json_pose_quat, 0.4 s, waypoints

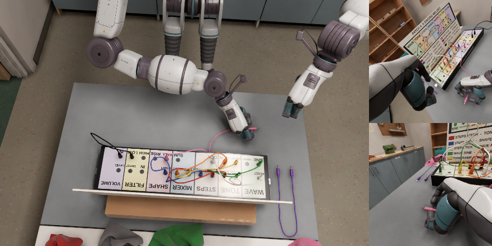R 507 265 11, -5 61 -79, 99 10 2, 11, tips 24 36 133, 26 81 135, 9 54 93. L 556 330 293, 1 0 -100, -90 44 0, 7, tips 24 -39 133, 26 -78 135, 9 -54 93. Base. Camera 1063 -10 1194, -43 0 -90, -5 100 3
{"right": {"position": [0.507, 0.265, 0.011], "rotation": [0.235, -0.631, -0.704, -0.225], "gripper": 0.011, "thumb": [0.024, 0.036, 0.133], "index": [0.026, 0.081, 0.135], "middle": [0.009, 0.054, 0.093]}, "left": {"position": [0.556, 0.330, 0.293], "rotation": [0.003, -0.529, 0.849, 0.000], "gripper": 0.007, "thumb": [0.024, -0.039, 0.133], "index": [0.026, -0.078, 0.135], "middle": [0.009, -0.054, 0.093]}, "base": [0.000, 0.000, 0.000]}

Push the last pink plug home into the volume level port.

{"right": {"position": [0.507, 0.274, -0.006], "rotation": [0.236, -0.630, -0.706, -0.224], "gripper": 0.012, "index": [0.026, 0.080, 0.135], "middle": [0.008, 0.055, 0.093]}, "left": {"position": [0.556, 0.329, 0.293], "thumb": [0.024, -0.039, 0.134], "index": [0.027, -0.078, 0.135], "middle": [0.009, -0.055, 0.092]}}
